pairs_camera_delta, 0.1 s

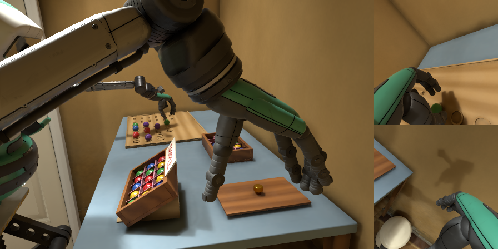R 85 71 318, 5 96 28, 97 -11 21, 96, tips 15 -12 123, 21 106 124, 4 106 125, -13 107 122, -28 104 102. L -89 -48 1290, 20 88 43, -60 46 -65, 38, tips 15 -20 124, 24 -73 126, 7 -73 126, -10 -40 66, -21 -40 59. Base. Camera 377, -5 -96 -28

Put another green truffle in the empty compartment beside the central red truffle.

R: position x=+0 y=+0 z=+0 rotation rx=-0.1 ry=+0.0 rz=+0.0 index index_x=+0 index_y=+0 index_z=+0 ring ring_x=+0 ring_y=+0 ring_z=+0 | L: position x=-14 y=+3 z=+29 rotation rx=+0.1 ry=+3.3 rz=+1.0 thumb thumb_x=+0 thumb_y=+0 thumb_z=+0 index index_x=+0 index_y=+0 index_z=+0 middle middle_x=+0 middle_y=+0 middle_z=+0 ring ring_x=+0 ring_y=+0 ring_z=+0 little little_x=+0 little_y=-1 little_z=-1 | base forward=+0 left=+0 turn_left=+0.0
